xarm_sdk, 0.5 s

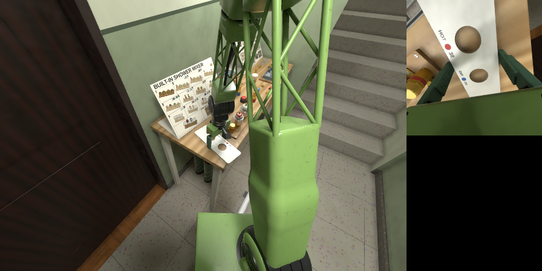R 522 141 13, 0 1 -100, -66 75 0, 96. Camera 18 197 641, 66 2 -76, 3 -100 0
arm.set_servo_cartesian([522.2, 141.4, 13.5, 180.0, 0.4, -138.4])
arm.set_gripper_position(781)

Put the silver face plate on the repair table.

arm.set_servo_cartesian([522.2, 141.5, 13.7, 180.3, 0.9, -138.4])
arm.set_gripper_position(850)
